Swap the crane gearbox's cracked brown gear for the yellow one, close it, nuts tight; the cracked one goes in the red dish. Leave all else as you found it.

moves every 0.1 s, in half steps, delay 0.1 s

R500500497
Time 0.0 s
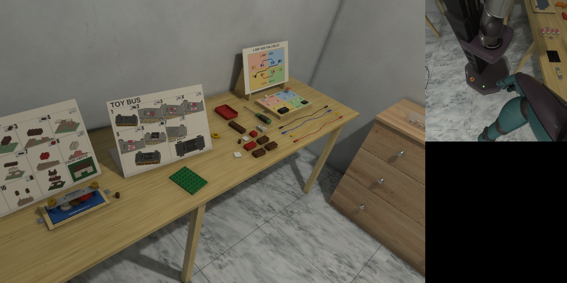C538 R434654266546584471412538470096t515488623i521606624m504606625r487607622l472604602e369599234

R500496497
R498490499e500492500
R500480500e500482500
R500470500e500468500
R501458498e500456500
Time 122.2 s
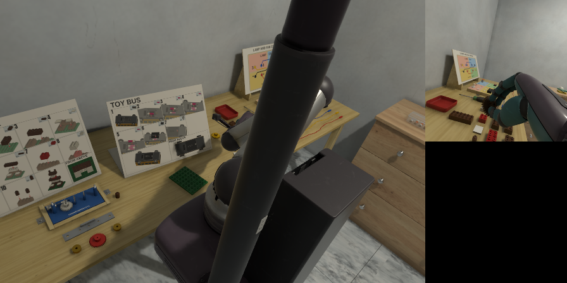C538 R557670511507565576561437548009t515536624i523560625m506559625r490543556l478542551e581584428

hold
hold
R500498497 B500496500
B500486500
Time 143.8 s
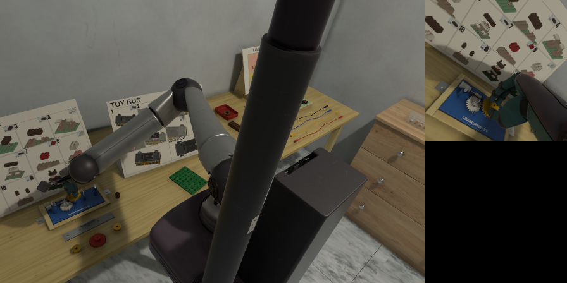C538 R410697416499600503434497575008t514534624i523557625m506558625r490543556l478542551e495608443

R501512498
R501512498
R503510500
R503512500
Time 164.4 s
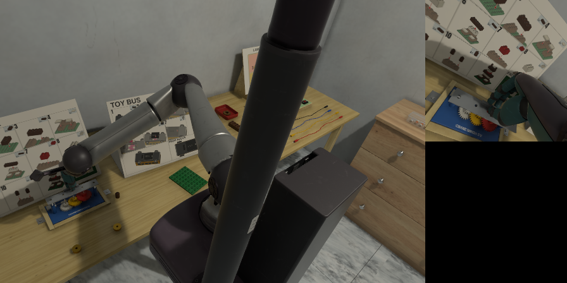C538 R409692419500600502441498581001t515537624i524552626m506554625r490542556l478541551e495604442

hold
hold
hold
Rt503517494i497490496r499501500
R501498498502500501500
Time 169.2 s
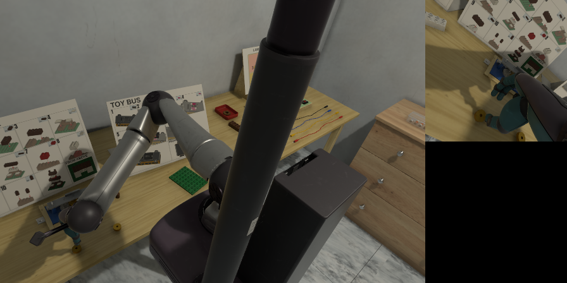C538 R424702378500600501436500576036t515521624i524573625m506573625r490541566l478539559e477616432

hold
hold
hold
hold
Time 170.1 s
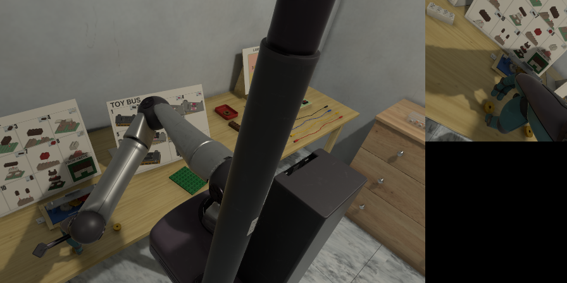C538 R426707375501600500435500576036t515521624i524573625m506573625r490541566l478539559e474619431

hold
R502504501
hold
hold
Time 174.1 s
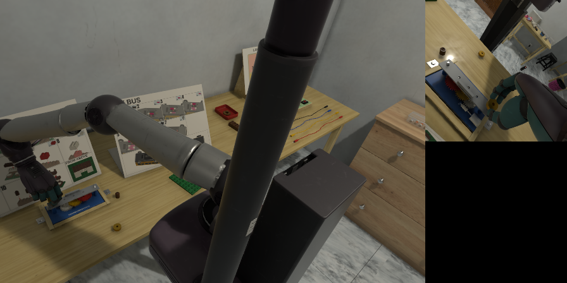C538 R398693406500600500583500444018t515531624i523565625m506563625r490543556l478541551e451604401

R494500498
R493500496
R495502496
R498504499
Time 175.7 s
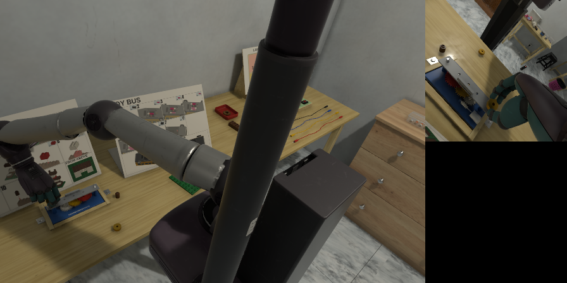C538 R396694405500600500583500444017t515532624i523565625m506563625r490543556l478541551e450607400

R504498501t501517494i499490497m500492497
R506498502497500500500
R507496504
R506498502t501513496i499492498m500495498
R504500501t501511497i499493498
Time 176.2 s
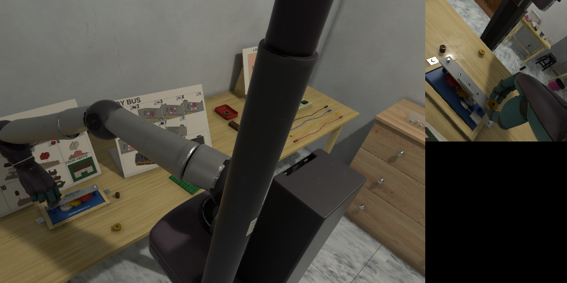C538 R397694405500600499583499444017t515532624i524565625m506563625r490543556l478541551e450607400

R503502500
R503504500
R503504500
R503504500
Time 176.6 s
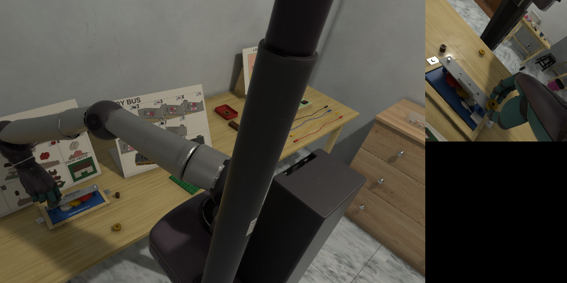C538 R397695406500600499583499444017t515531624i524565625m506563625r490543556l478541551e450608400

R503504500
R503504500
hold
hold
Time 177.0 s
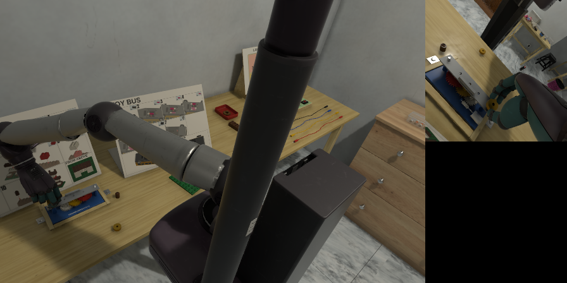C538 R397696406500600499583499444017t515531624i524565625m506563625r490543556l478541551e450609400

Rt501510497i499494498m500496498
Rt500504499i499498499m500498499
Rt500499500i500501500m500501500
Rt500497500i500503500m500503500
Rt500496500i500505500m500505500
Rt500491500i500508500m500508500r500498503l500499503
Rt500493500i500505500r500499503
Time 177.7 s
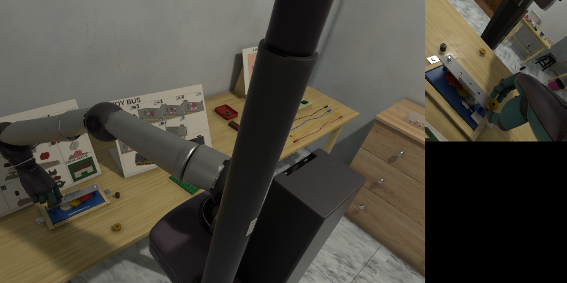C538 R397696406500600499583499444026t515527624i524569625m506567625r490543556l478541551e450609400

Ri500502500r500498506l501498506
Rl501499504
Rm501500500l500500502
Rr500500502l500500502
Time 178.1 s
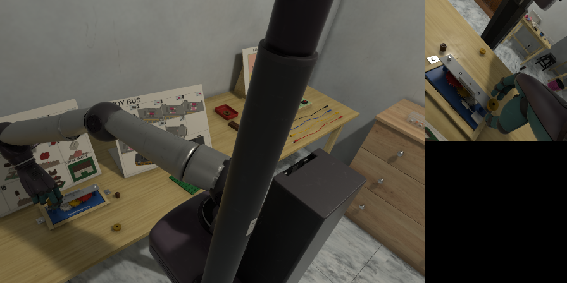C538 R397696406500600499583499444036t515521624i524573625m506572625r490541563l478540557e450609400

Rr500500502
hold
Rr500500502l501500502
hold
Rt500503500i500498500m500497500
R507498501t500505500i500494500m500495500
R510498501500502500500t501506499i500498500m500498500l500500499
R510496501t500504500i500496500m500496500l500499500
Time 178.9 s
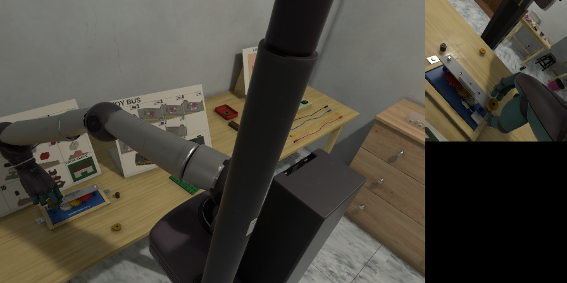C538 R397696406500600499583499444031t515524624i524570625m507570625r490541566l479539560e450609400

Rt500503500i500496500m500496500l500499500
R506496500500502500500l500500501
R506498500500504500500t500498500i500496500m500496500
R504498501500506500500t500502500i499500500m500499500l500501500
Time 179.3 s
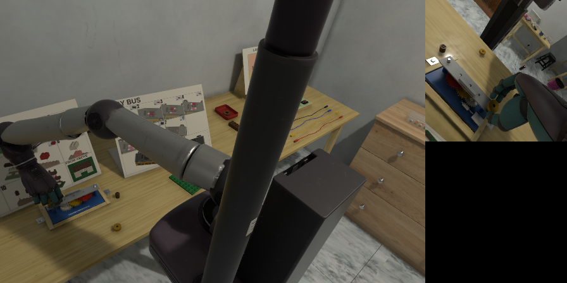C538 R398696406500600499582499443023t515527624i524565625m507565625r490541566l479539560e450607401

R503498500500510500500t501510498i499497499m499497499r500500498l500500498
R503498500500522500500t502518495i499493498m499494497r500500497l501500497
R504498498500538500500t501513497i500495499m500494498
R504496498500570500500t501512497i500495499m500494498r500500497l501501497
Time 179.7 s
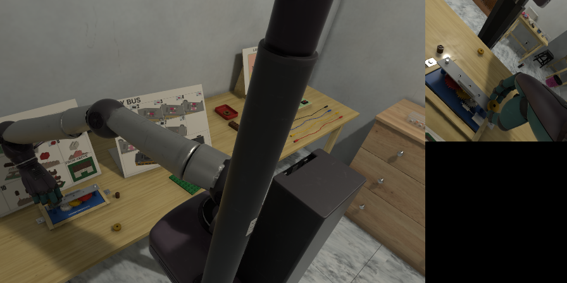C538 R398696406500600499579499439019t515529624i523563625m506564625r490541564l479539558e451607402

R504496498500604500500r500500497
R504496498500630500500t501513497m499493498l500500498
R503496500500646500500t502515496i499495499m500492498r500500497l500500498
R504496501498652499500t502517495i499494498m500491497l500500498
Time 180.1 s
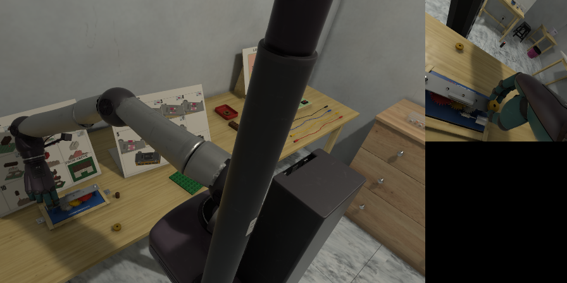C538 R398696406500600500545500410018t514530624i524562625m506563625r490541561l479540555e457601411

R504498501498654499500t503519494i498492498m500490496r499501497l500501498
R506498502497654500500l500501498e578408544
R505498504500654500500
R506498505500654500500r500501499l500501498
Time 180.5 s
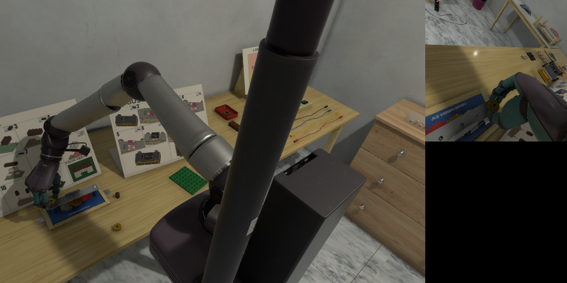C538 R398696405501600499467499406017t514530624i523561625m507563625r490541558l479541553e469587421

R506498505501652498500
R507498504501652498500
R507498504501652498500i499493497r500501499
R510498501501652498500e501490496
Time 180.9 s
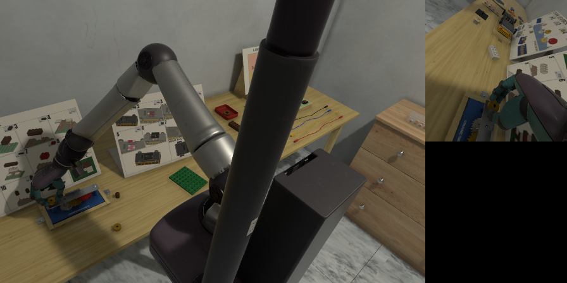C538 R398696406500600498409500459017t514530624i523561625m507563625r490542557l478542551e477576422

R510498498501652498500e478504483
R511500496501652498500e454514468
R510500495503652497500e433524449
R507500495503652497500
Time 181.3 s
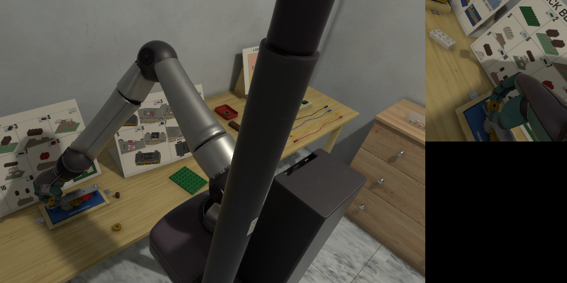C538 R398696406499600498408500539017t515530624i523562625m507563625r490543556l478542551e476575421

R505500497501652496500
R505500497501652496500
R505498497501652496500
R505498497501652496500
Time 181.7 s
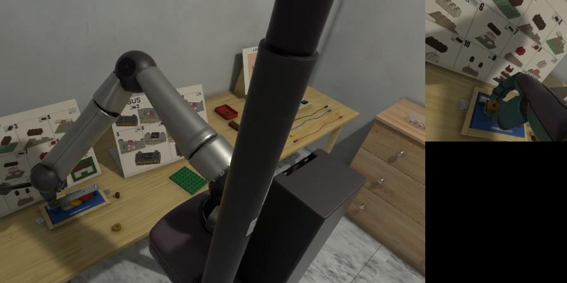C538 R398696406499600498464501593017t515530624i523562625m507563625r490543556l478542551e464580412

R505498497500652497500
R504498498498652496500
R504498498498652496500
R504498498498652496500
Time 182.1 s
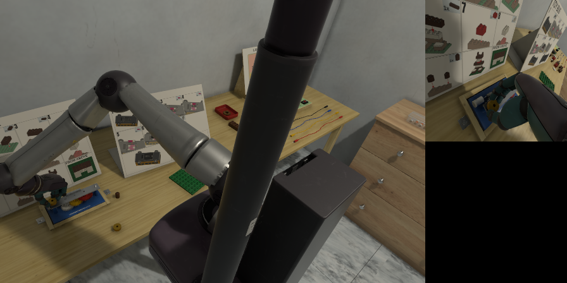C538 R398696406499600499544501590017t515530624i523562625m507563625r490543556l478542551e455591405

R504498498498650496500
R504498498498650499500
R503498500498650499500
R503498500498652499500
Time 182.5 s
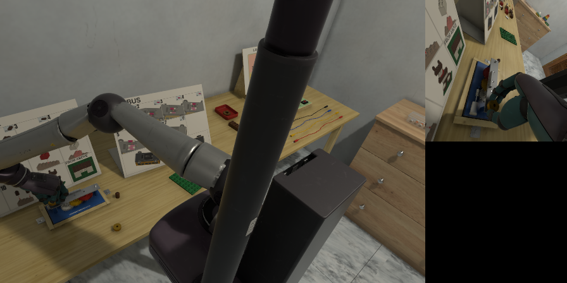C538 R398696406500600499595500530017t515530624i523562625m507563625r490543556l478542551e451605403

R501496498498652499500
R503498500498652499500
R503498500498648499500t501513496i499495499m499492497
R503498500497616497500t501512497m499493497
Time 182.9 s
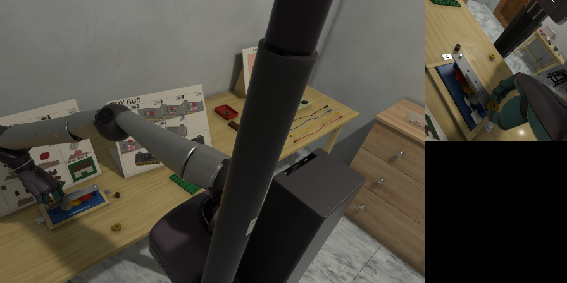C538 R398696406499600500588501452017t515530624i523562625m507563625r490543556l478542551e454614408

R503496500497572497500t501514496m499492497
Rt502517495i499493498m500491496
R501498498t501513496i499496498m500493497
hold
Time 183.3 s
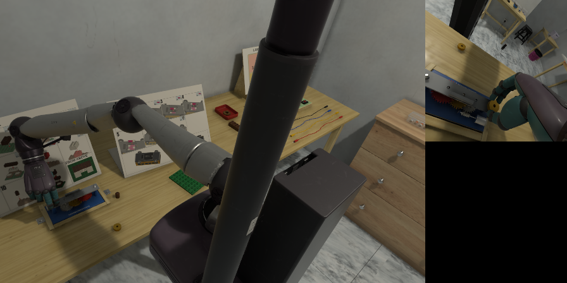C538 R398696406500600499554499416018t515530624i523561625m506563625r490543556l478542551e461613418

hold
R503496500502498501500t501511497i500496499m500494498
R503496500502492501500t501505499i500498500m500497499
R503496500502468501500t500499500i500501500m500501500
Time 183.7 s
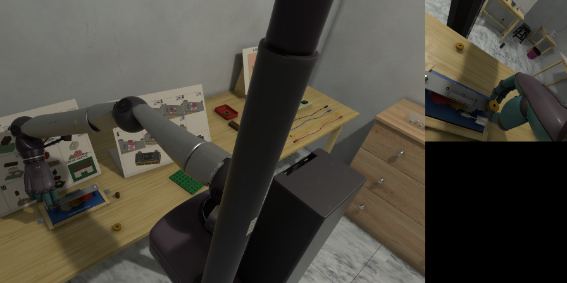C538 R398696406500600499553499415018t515530624i524562625m507563625r490543556l478542551e461613418

R503496500502440501500t500497500i500503500m500503500
R503496500500404500500t500496500i500505500m500505500
R503498500500376500500t500492500i500509500m500509500r500500503l500499503
R504498498500358500500t500494500m500507500r500499504
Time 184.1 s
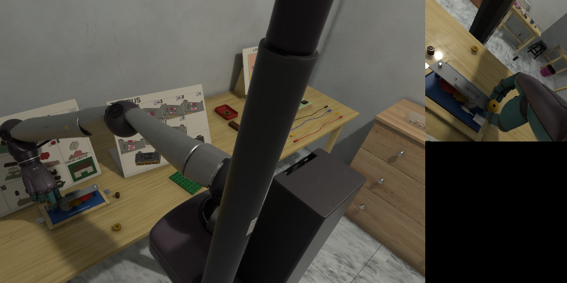C538 R398696406499600499578500437026t515526624i524566625m507568625r490543556l478542551e457614413

R506500500502348501500m500504500r500498507l501498506
R506498500502346501500i500501501l500499503
R506498500502344501500r500500503
R504496498502344501500r500500502l500500502
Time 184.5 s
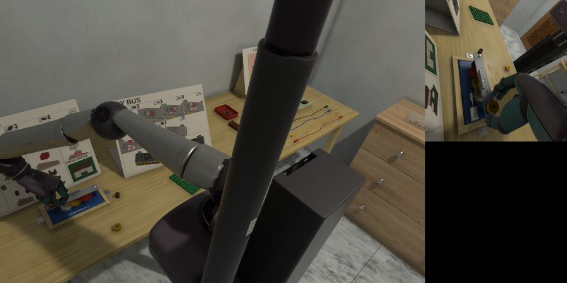C538 R398696406499600499599501510037t515521624i524573625m507573625r490541563l478539556e452610404

R503496497502344501500r500500502
R503496497502344501500
R504498495503344500500i500501500r500499501l501500502
R505498497502344501500r500499501
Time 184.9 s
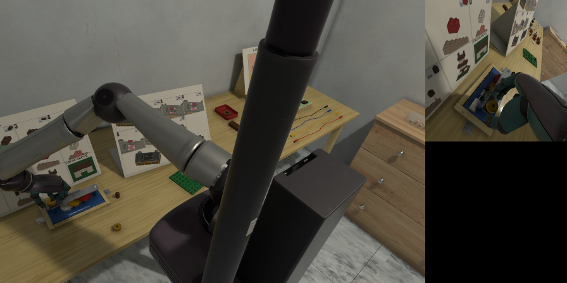C538 R398696406499600499559502581037t515521624i524572626m507573625r490541565l478539558e454598405

R505498497502346501500
R507498498502346501500
R508498497502346501500
R508498497499346502500e575444557
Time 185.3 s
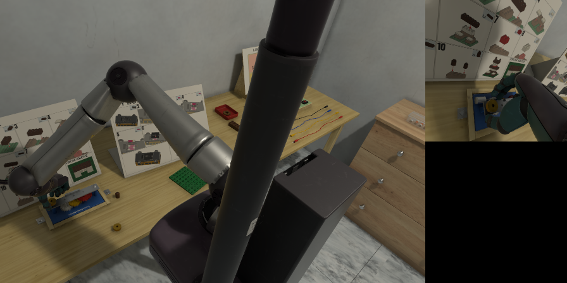C538 R398696406500600499481501598038t515521624i524573626m507573625r490540566l479539559e461585410

R507498498499346502500e579456561
R507498501499346502500
R506498502500346503500
R506498502500346503500
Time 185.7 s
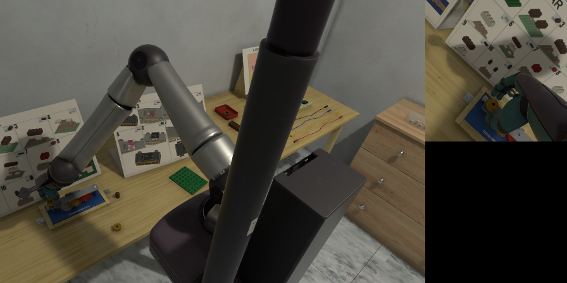C538 R398696406501600499415501553038t515521624i524573626m507573625r490540566l479539559e472577418

R505496504499346504500
R505496504497346503500e503508508
R505496507497346503500
R505498507499346502500
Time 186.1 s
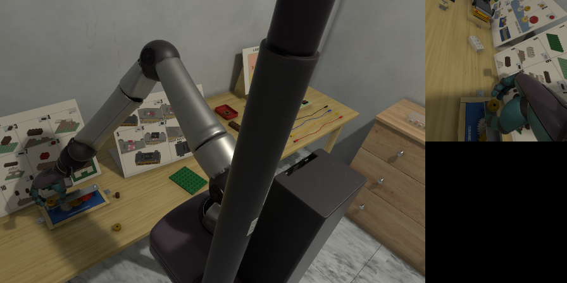C538 R398696405500600500404500474038t515521624i524573626m507573625r490540566l479539559e478574422

R503498505499346502500e451564492
R503498505500346500500
R502496504500346500500
R500496503500346500500
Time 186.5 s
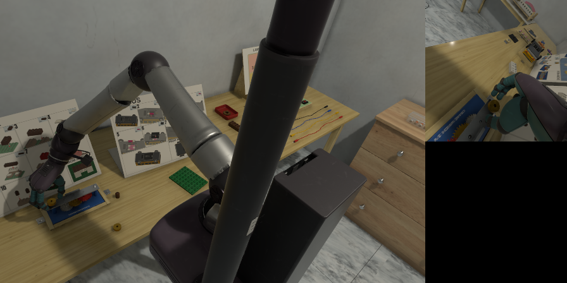C538 R398696405499600500454499411038t515521624i524573626m507573625r490540566l479539559e472582421

R497496503500346500500
R499498502500346500500
R499500502500354500500
R500500500498392499500
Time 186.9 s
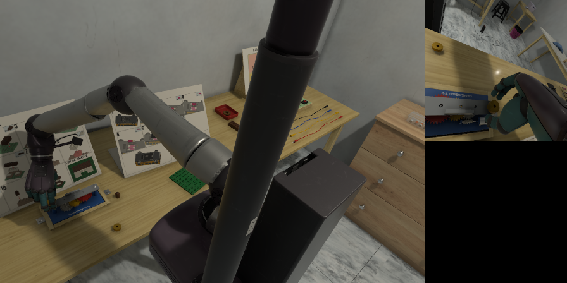C538 R398696406499600499534500406038t515521624i524573626m507573625r490540566l479539559e460597414

R498498499
hold
hold
hold
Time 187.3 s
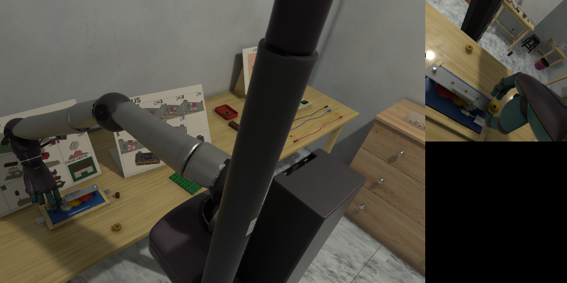C538 R398696406500600498566499425038t515521624i524573626m507573625r490540566l479539559e453605406

hold
R503498500502500501500
R503498500
Rt500511500i500489500m500489500
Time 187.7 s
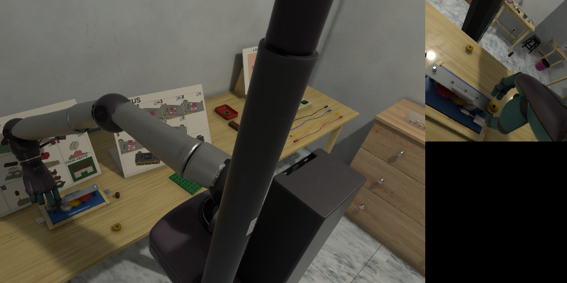C538 R398696406500600499566499425038t515521624i524573626m507573625r490540566l479539559e453605406

Rt500505499i500496499m500498499
R501500498500502500500t500503500i500495500m500496500
Rt501500500i500498500m500499500
Rt501508499i500494499m499494499r500500499l500500499
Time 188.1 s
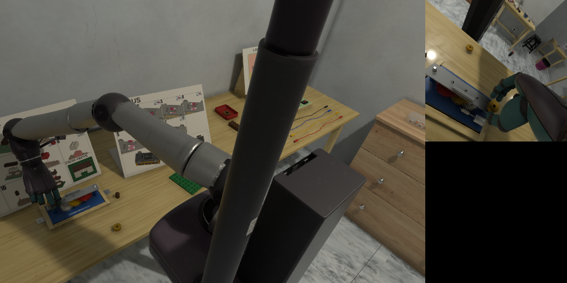C538 R398696406500600499566499425027t515526624i524567626m507568625r490540566l479539559e453605406

R503498500500502500500t501516496i499491497m499492497r500500497l500500497
R503498500500506500500t500501500i500499500m500499500r500501500l500499500
R503498500500510500500t500507498i499497499m500498499r500501500l501500500
R503496500500518500500t501514496i499493498m500495498r500501498l500501498
